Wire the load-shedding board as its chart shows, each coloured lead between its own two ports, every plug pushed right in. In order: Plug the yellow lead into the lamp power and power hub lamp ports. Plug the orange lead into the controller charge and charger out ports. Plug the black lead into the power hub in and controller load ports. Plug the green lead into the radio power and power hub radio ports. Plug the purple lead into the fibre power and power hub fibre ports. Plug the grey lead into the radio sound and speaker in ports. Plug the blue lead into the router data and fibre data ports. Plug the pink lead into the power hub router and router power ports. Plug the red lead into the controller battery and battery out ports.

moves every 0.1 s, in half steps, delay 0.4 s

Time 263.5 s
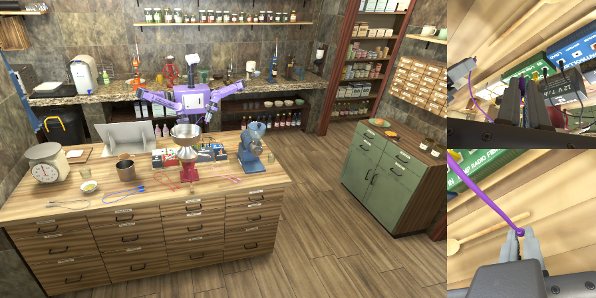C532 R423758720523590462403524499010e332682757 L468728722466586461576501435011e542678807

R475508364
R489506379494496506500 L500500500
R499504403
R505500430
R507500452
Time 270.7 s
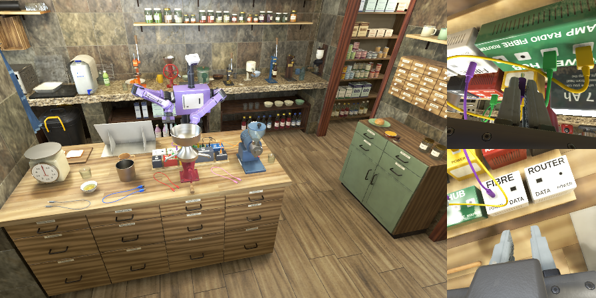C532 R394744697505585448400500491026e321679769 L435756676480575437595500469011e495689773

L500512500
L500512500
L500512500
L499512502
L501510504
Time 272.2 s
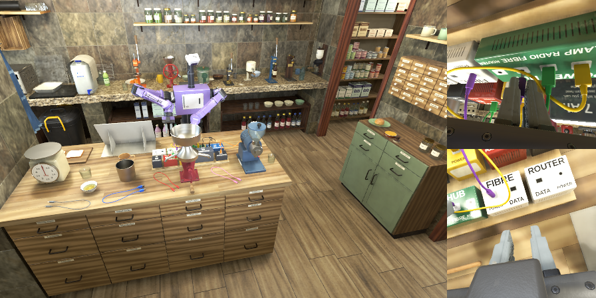C532 R394744697505585448400500491026e321679769 L435760679480575437595500469011e496689773

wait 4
L500506500
L500510500
L500514500
L502516501
R500500500 L502520501
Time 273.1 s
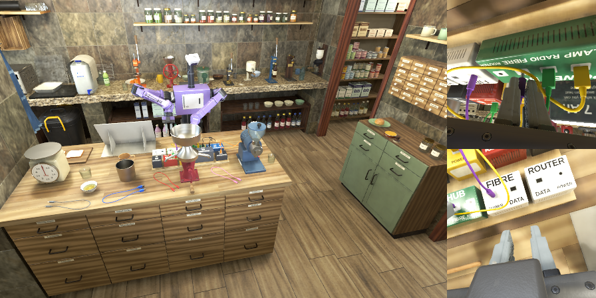C532 R394744697505585448400500491026e321679769 L435761679480575437595500469011e496688773

L502522501
L502524501
L502528501
L502532501
L502532501
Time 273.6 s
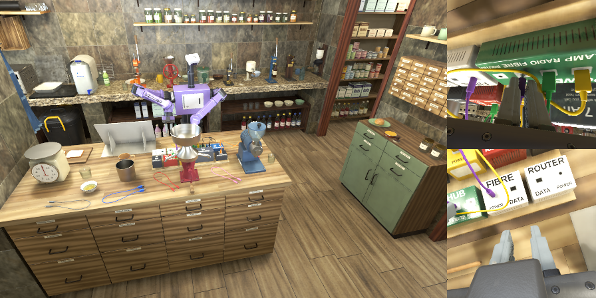C532 R394743698505585448400500491026e321679769 L435762679480575437595500469011e496689773

L501502496500500500500
L501502498504500499500
hold
hold
hold
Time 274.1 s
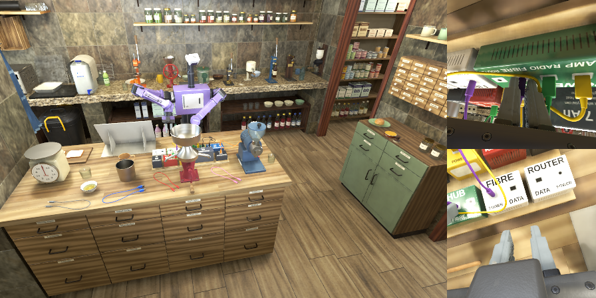C532 R394743698505585448400500491026e321679769 L435764679479574436595500469011e495689773

hold
L502502501500500500514
L502504501502500501508
R500500500500500500511
R502500501502504501500 L503500503
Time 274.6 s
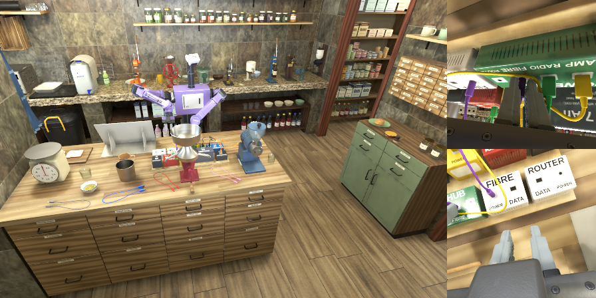C532 R394743698505585448400500491026e321679769 L435764679480575437595500469011e495689773

R502498501506510500500 L504494508
R501498503510514501500 L505490510
R501496503510518501500 L505486512
R503496505513520500500 L508480515
R503492505515522500500 L510474522
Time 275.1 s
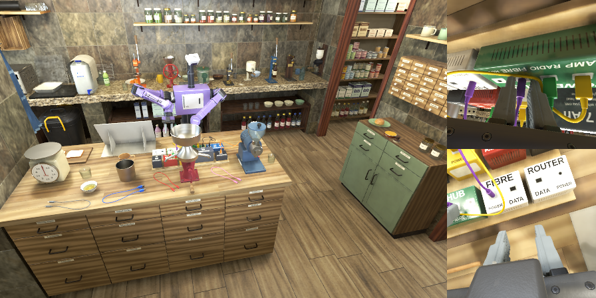C532 R394744698505585448400500491037e321679769 L435764679480575437595500469019e495689773

R504492508517524499500 L511470526
R504490508517526499500 L511466531
R505490512520532496500 L520456544501500496500e530456526
R503490516526542496500 L531442562500502492500
R504490520532552491500 L542444574500510479500
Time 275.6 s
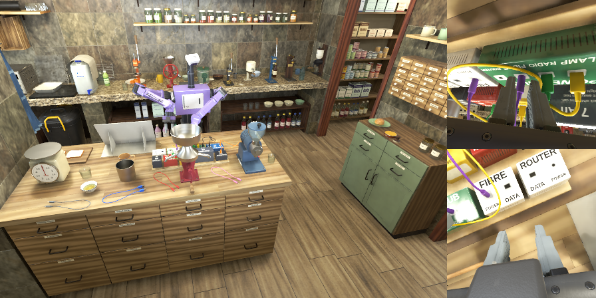C532 R394743698499589455400500503037e325676767 L436761682479575437595500469019e497685775

R507490523535558488500 L546460575501522463500
R509492524536560486500 L548482567503530449500
R507496523535560482500 L547496557506536441519e513472525
R507500519531558480500 L545502550508538440500e511480518
R507502517528554477500 L544502547510540442500
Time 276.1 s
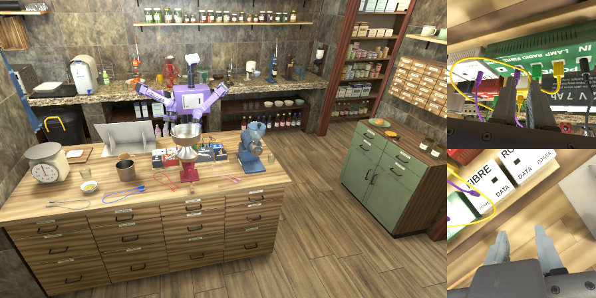C532 R394741700492595468403500524037e331673764 L440753690481576437595498469019e503675781

R505506516526550479500 L543500545511540445500
R504506514521544479500 L541498542512540447500
R501506509516536482500 L541498538514538450500
R501504504510528487500 L537498535513538452500
R499502502507518490500 L536496532514538454500e508494509
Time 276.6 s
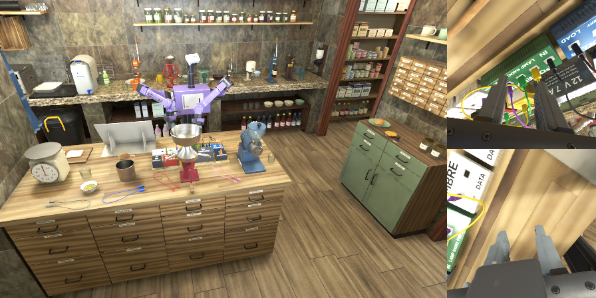C532 R396740705498600497424500565037e334675761 L450749704497582442577465446038e507668787

L534496532516538457500
L535492530518538457500
L533492527518538457500
L532490525519538458500
L530490524519538458500
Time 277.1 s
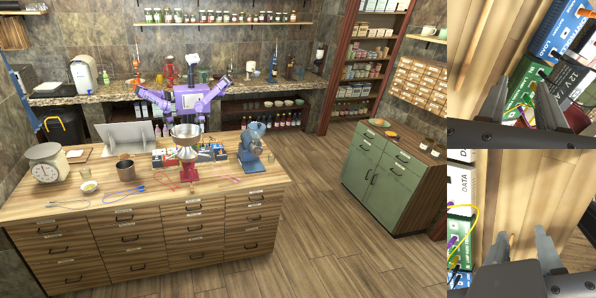C532 R397741707509599507441500581037e331679760 L457749711510584447547449428038e508665790

L529490522522540457500e499498502
L529488520524540455500e496500499
R502500501 L528486517528542452500e493502496
L525484514530544451500
L521482513532544451500
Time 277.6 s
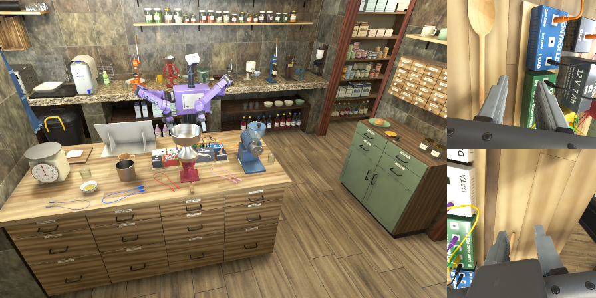C532 R397741707511599508444500583037e330679760 L465747717524585454506451413038e509663792

L518482510533540454500
L513482504530536457500
L508484500526530462500
L503488499520522471500
hold
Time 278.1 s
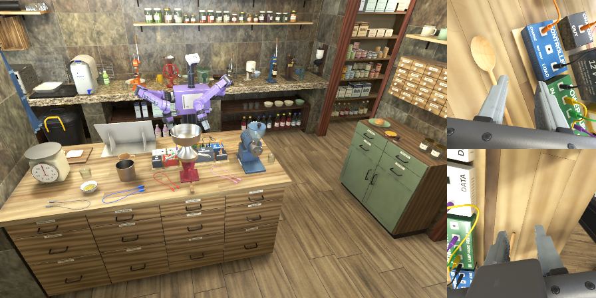C532 R397741707511599508444500583037e330679760 L470745720537583459469470410038e507663791

hold
L500498500503502499500
hold
hold
hold
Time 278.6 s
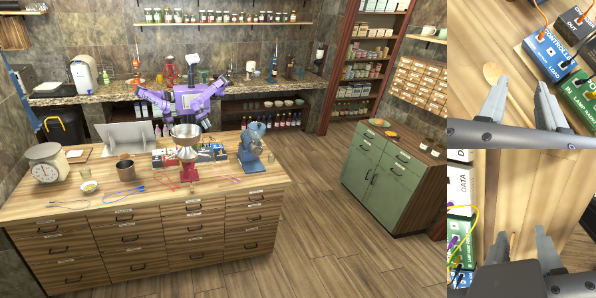C532 R397741707511599508444500583037e330679760 L472741721551578465444500417038e502663789

L500500500
B500500503
B500500508
B500500514
B500500519
B500500524
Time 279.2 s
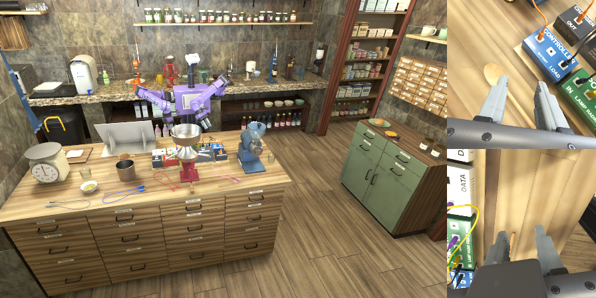C532 R397741707511599508443500583037e330679760 L472741721552578466444501417038e502664789

R502500501 L502500501 B500500529
B500500534
B500500538
B500500543
L503500503 B500500548
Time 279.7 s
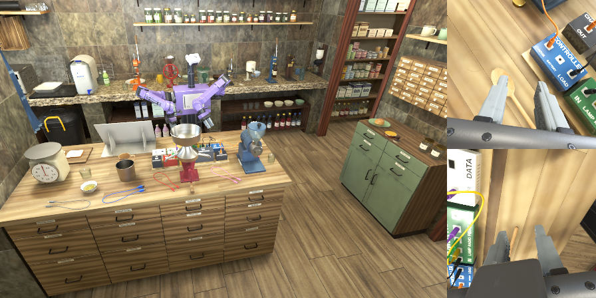C532 R403741706511599508440500580037e335679755 L477741723553578468447501415038e504664793

R502500501 B500500552
B500500556
B500500560
R502498501 B500500564
B500500568
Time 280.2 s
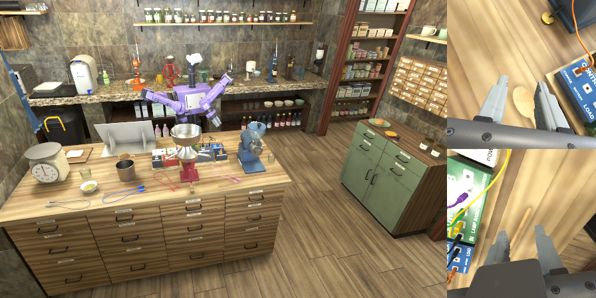C532 R423741704510599510429500571037e350679743 L494741732557578476460501408038e511664806

B500500571
B500500574
B500500576
B500500579
B500500581
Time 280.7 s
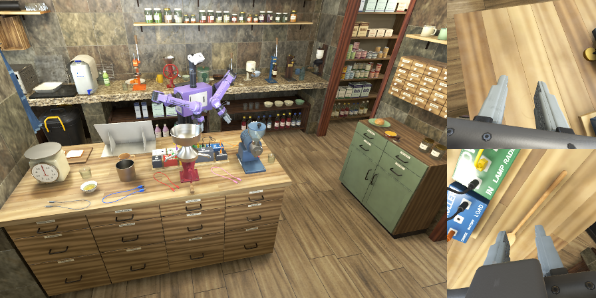C532 R458741708507599512414500551037e375679728 L520741753561578491484501401038e518663828

R501500503 B500500583
B500500584
B500500585
B500500586
L499498502 B500500587
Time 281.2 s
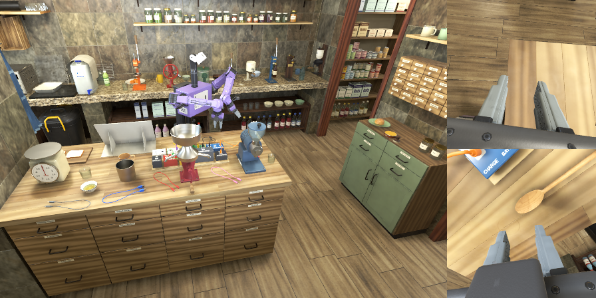C532 R496741724503599513403500524037e411679719 L542741784561578509513501401038e519663855

B500500588
B500500588
L499500502 B500500587
B500500586
B500500585
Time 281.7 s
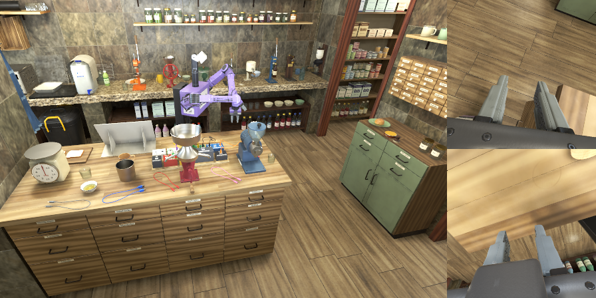C532 R531741753499599514400500492037e451679722 L555741825555578528544501410038e511663885

B500500584
B500500582
B500500580
B500500577
B500500575
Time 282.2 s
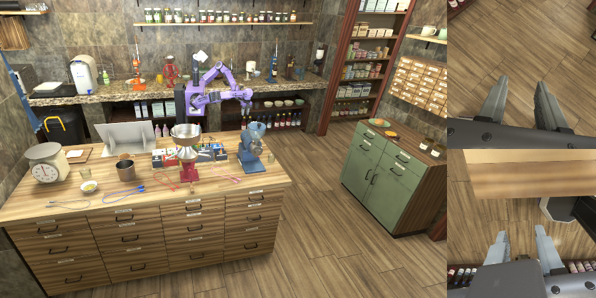C532 R555741792495599513408500460037e489679737 L555741868544578544570501429038e493663910

B500500572
B500500569
B500500565
R499500497 L501500498 B500500562
B500500558
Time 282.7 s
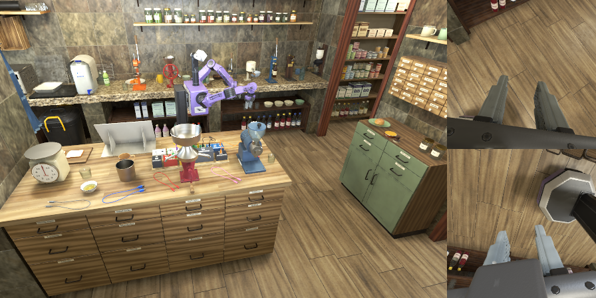C532 R564741833491599510424500435037e518679761 L542741906529578555588501453038e471663928

B500500554
B500500549
B500500545
R501498498 B500500540
L501498498 B500500536
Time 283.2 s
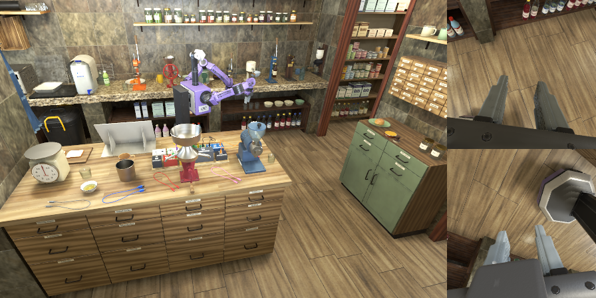C532 R563741867489599508442500419037e535679785 L524741932515578560597501475038e449663936

B500500531
B500500526
B500500520
R501500498 B500500515
L503500499 B500500510
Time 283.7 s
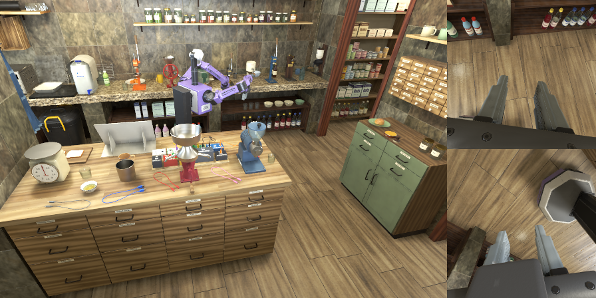C532 R557741889488599506456500410037e543679804 L508741947505579562600501492038e434663939

hold
R501500498 L501500498 B501500500
B504500497
B507500494
B511500491
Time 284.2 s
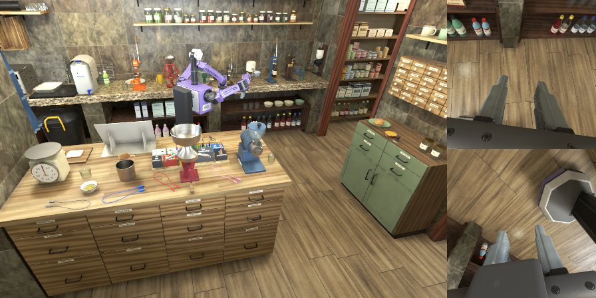C532 R554741898487599505463500407037e546679813 L501741953500578562600501499038e427663940

B514500488
B518500486
B521500483
B525500481
B528500478
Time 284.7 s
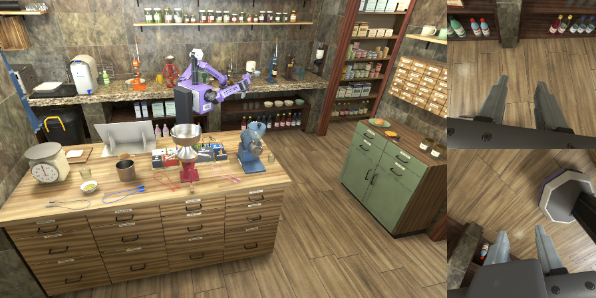C532 R556741898488599505462500408037e548679813 L503741953501578562600501498038e430663941

L502502501e503504505 B531499475
Le503506505 B534499472
L503500499 B537499472
R501502498 B540499470
B544499466
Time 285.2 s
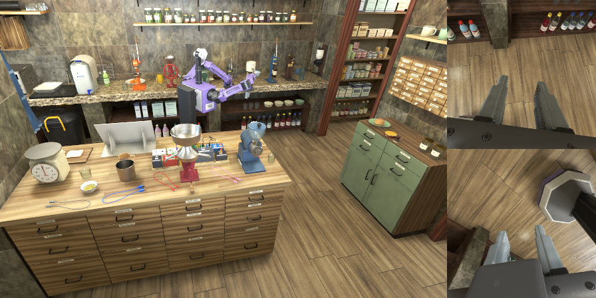C532 R568741898488599506456500410037e554679814 L519741957505578562600501491038e445663949

B547498464
B549498462
B551498461
L501500498 B554498460
B557498457
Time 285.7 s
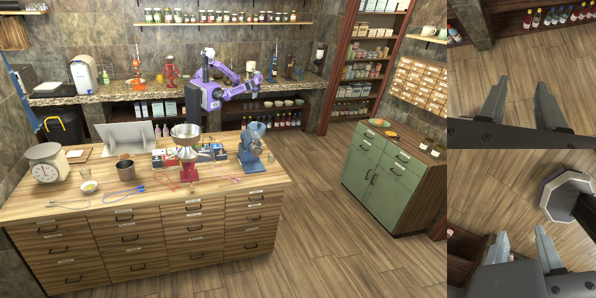C532 R588741896489599508446500416037e564679814 L546741960512578561598501480038e472664961

R502500501 B559498455
B561497453
B563497451
R501500496 B565497451
L501500498 B567497450
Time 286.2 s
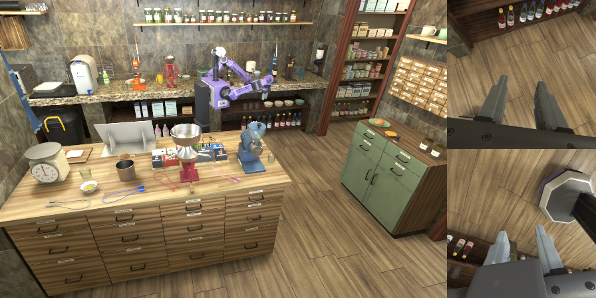C532 R615741890490599509434500425037e579679812 L583741959521578558594501465038e510664972

B569496447
B570496446
B571496447
B573496446
B574496444
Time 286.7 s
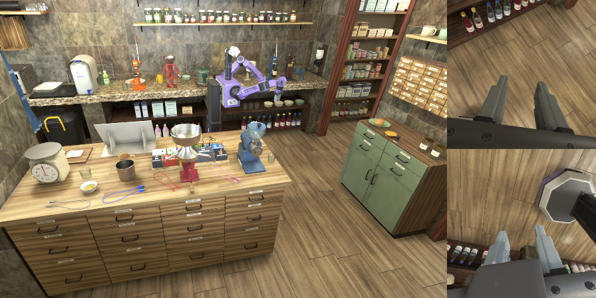C532 R646741876492599511421500439037e596679807 L628741951531578553586501449038e558664977

B575496444
L501500498 B575496443
B576495442
B576495442
B577495443
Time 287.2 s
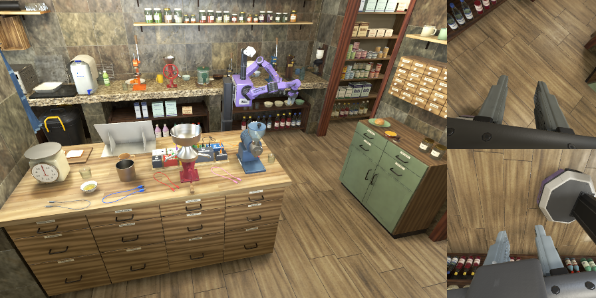C532 R677741855494599512410500457037e614679797 L675741931542578546573501432038e612664972

B577496443
B577495443
B576495442
B576495443
B576496444
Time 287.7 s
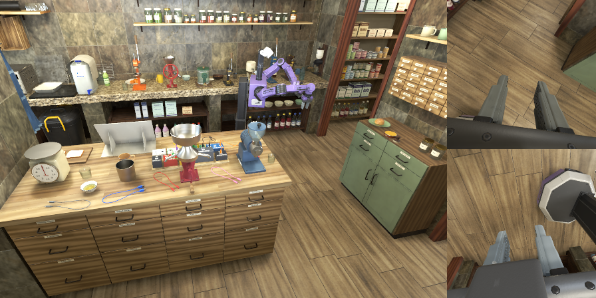C532 R704741826497599513402500478037e630679784 L719741901551578535556501417038e667664954

B575496444
B574496444
B573496445
B572496446
B571496447
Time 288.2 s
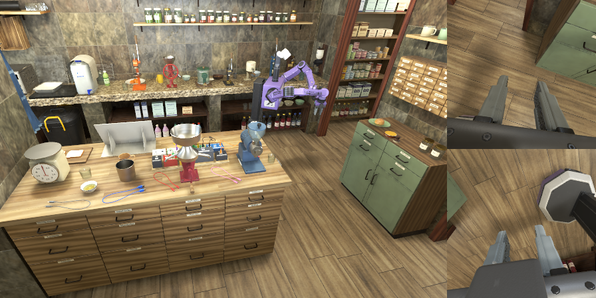C532 R723741795500599514400500498037e643679767 L753741865557578524538501408038e717664924

B570496448
B568496450
B566496452
B564497454
B562497456
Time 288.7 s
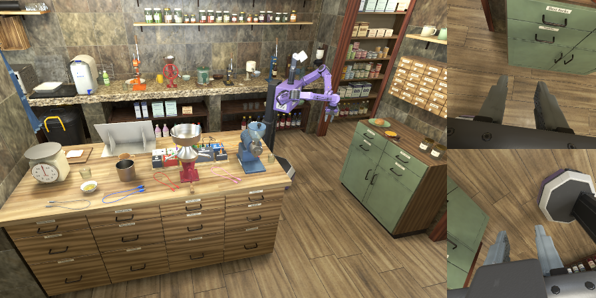C532 R737741755503599513402500521037e651679748 L782741816561578510516501401038e757664887

B560497457
B558497458
B556498461
B553498463
B550498464
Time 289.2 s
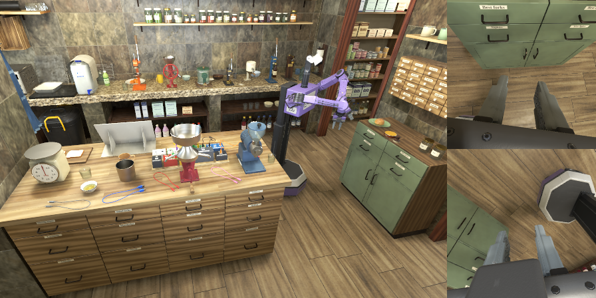C532 R740741720506599512408500540037e655679730 L796741772562578498496501400038e786664846

L499498502 B547498466
R499498502 B545499469
B542499472
B539499473
B536499474
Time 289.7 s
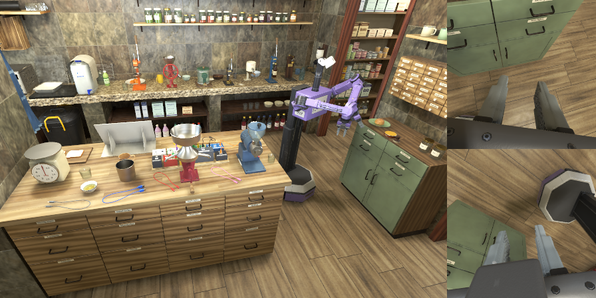C532 R738741691507599511416500554037e655679715 L802741733561579488480501402038e803664808

B533499477
B530500480
B527500483
L503500503 B524500484
R501500503 B520500485
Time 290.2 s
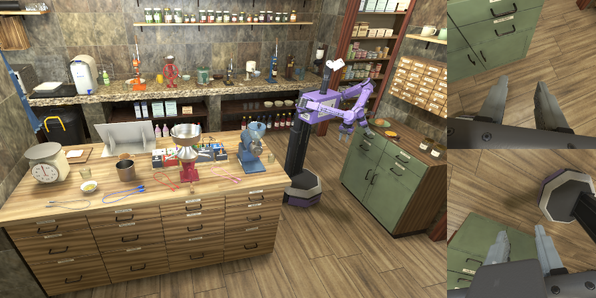C532 R734741670509599510423500564037e655679704 L802741704559579481469501405038e812664778

B516500488
L499498504 B513500489
B510500491
B506500494
hold
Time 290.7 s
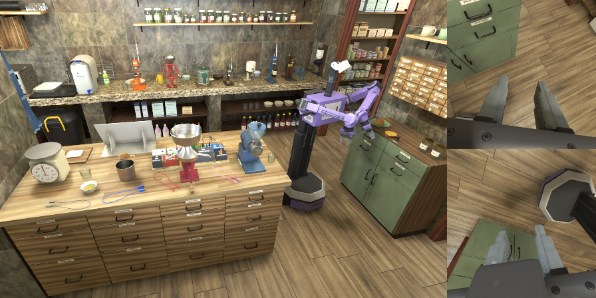C532 R730741657510599510428500569037e654679696 L801741686558579477462501407038e816664759

B502500497
B506500495
B510500493
B515500492
B519500491
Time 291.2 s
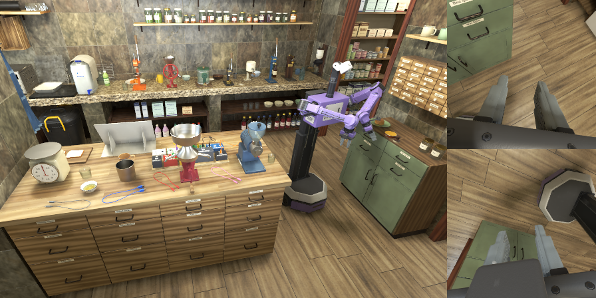C532 R729742653510599510429500570037e654679693 L801741680557578476460501408038e817664753

B524500489
B528500487
B533500485
R501500498 B537500482
B540499479
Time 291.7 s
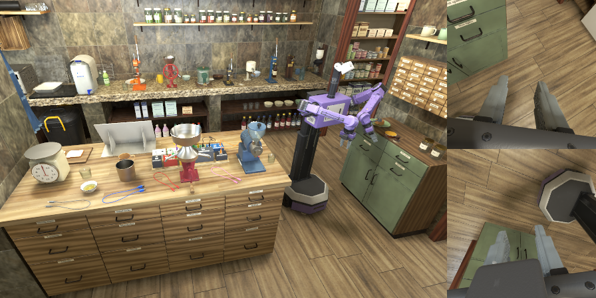C532 R728741647510599509431500573037e653679690 L800741673556578474457501410038e819664745

L499502496 B544499476
R498500499 B548499476
B552499474
B555499471
B558499470
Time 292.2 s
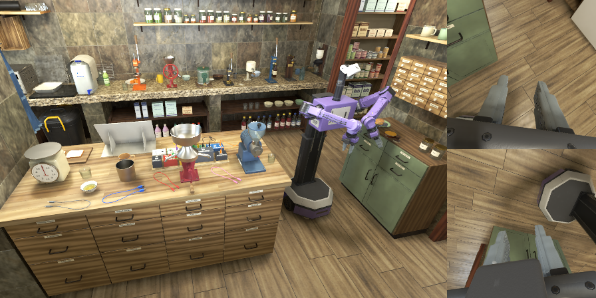C532 R725741631511599508436500577037e654679678 L799741652555578470452501412038e822664723

B561498468
B564498466
B566498466
L498500499 B568498465
B570498463
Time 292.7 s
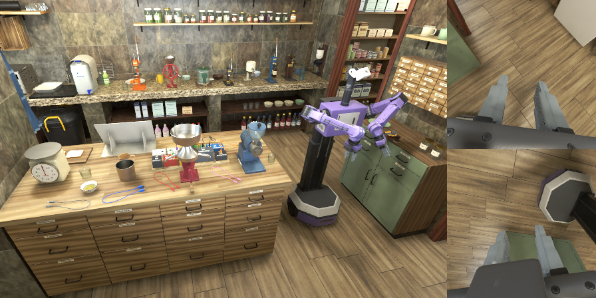C532 R719741606511599507444500583037e653679660 L794741619551578465443501418038e825664687

B572497463
B573497462
B574497463
B575497463
B575497461
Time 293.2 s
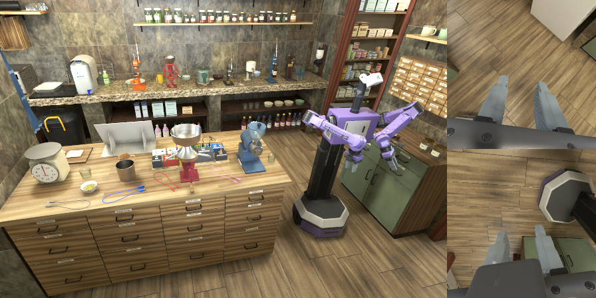C532 R707741575512599506456500590037e648679637 L783741578546578459433501426038e822664641

B576497462
B576497462
B575497462
B574497462
B574497463
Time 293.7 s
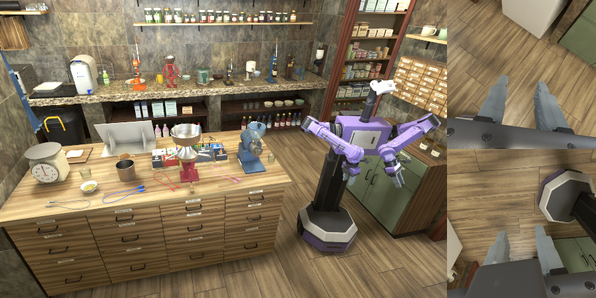C532 R689741543513599504469500595037e640679613 L764741535540578452422501437038e813664592

B573497463
B571497464
B569497465
B567498467
B565498468
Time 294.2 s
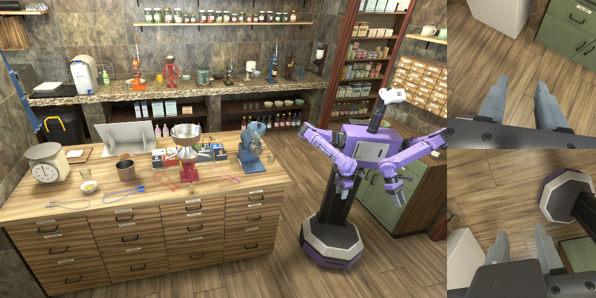C532 R666741513513599502484500599037e628679590 L740741494532578447414501449038e796664543

B562498468
B560498469
B557498472
B554498474
B550499476
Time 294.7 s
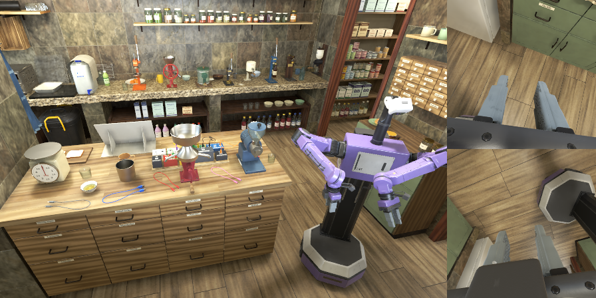C532 R644741491514599500496500600037e615679571 L715741464526578444409501460038e774664502

B546499478
B543499479
B539499481
L502498501 B535499484
B530499486
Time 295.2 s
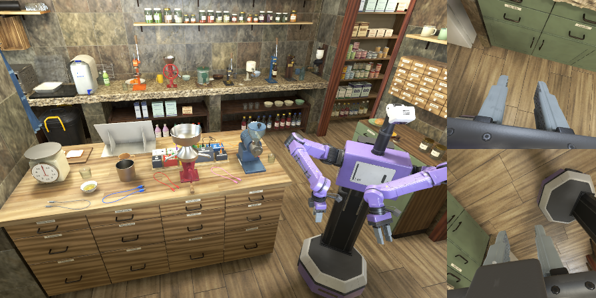C532 R619741473514599499508500600037e602679557 L686741436518579441404501471038e753664470

R502498501 B526500489
B522500491
R504498501 B518500492
B513500493
B508500495
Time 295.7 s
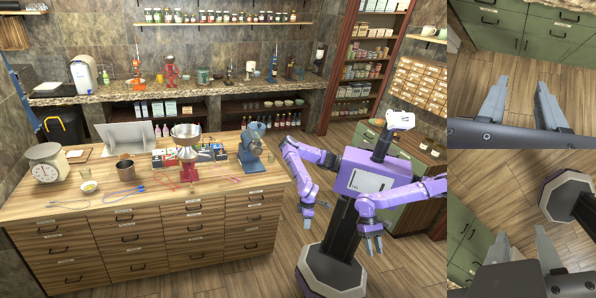C532 R603741463514599498516500599037e592679548 L667741422514579440402501479038e736664451

hold
B503500496
B506500495
B510500492
B515500490
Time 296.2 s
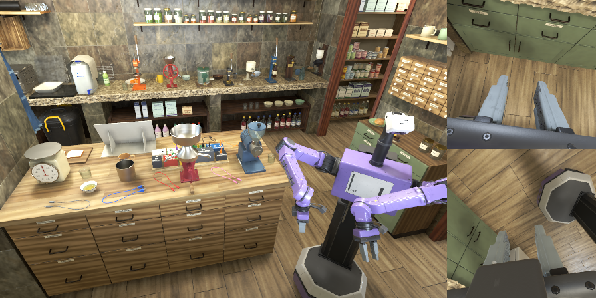C532 R597742458514599498518500598037e588679544 L660741415512579439402501481038e730664443

B520500488
B524500487
B528500484
B533499481
B537499478
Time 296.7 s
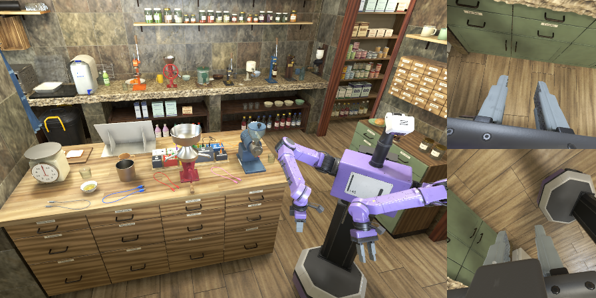C532 R593741458513599497520500598037e586679543 L655741413511578439401501484038e725664439

R496502499 L496502499 B541499476
B545499474
B549499471
B553499468
B556498465
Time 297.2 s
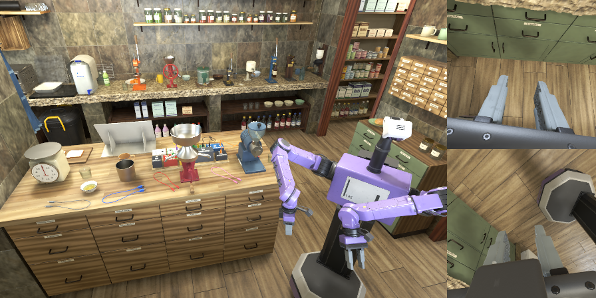C532 R579741453513599496527500596037e577679539 L637741404506578438400501491038e709664425

B559498462
B561498462
L497500501 B564498461
B567497459
B569497457
